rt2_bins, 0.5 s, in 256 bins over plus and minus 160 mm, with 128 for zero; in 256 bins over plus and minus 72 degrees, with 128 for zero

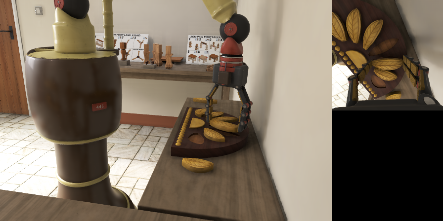R 643 196 822, 0 -1 -100, 98 18 0, 98. Camera 1071 -457 1103, -70 65 -31, 68 74 2

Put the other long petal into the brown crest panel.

0 127 128 120 128 128 129 84
